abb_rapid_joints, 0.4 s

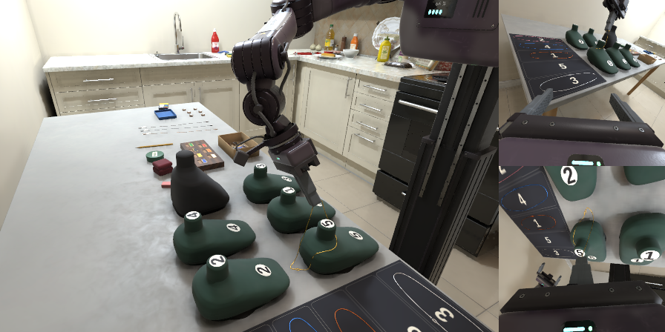R joints 72 11 -90 53 -74 20 -37, 499 13 929, -31 42 -85, -28 -90 -34, 0. L joints -38 66 -26 88 12 45 -132, 300 322 839, 62 -70 -35, -68 -71 21, 110. Torso joints 846. Camera 873 353 1247, -49 -75 -45, -84 54 2
T_ROB_R: MoveAbsJ [71.8,11.5,-90.3,53.1,-73.7,19.7,-36.9], vmax, fine, tool0;
T_ROB_R: g_MoveTo 0.0;
T_ROB_L: MoveAbsJ [-38.4,65.8,-26.5,87.8,12.0,45.1,-132.2], vmax, fine, tool0;
T_ROB_L: g_MoveTo 110.0;
Set_torso [845.7];

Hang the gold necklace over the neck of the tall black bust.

T_ROB_R: MoveAbsJ [71.7,12.5,-89.4,55.0,-73.5,18.6,-35.2], vmax, fine, tool0;
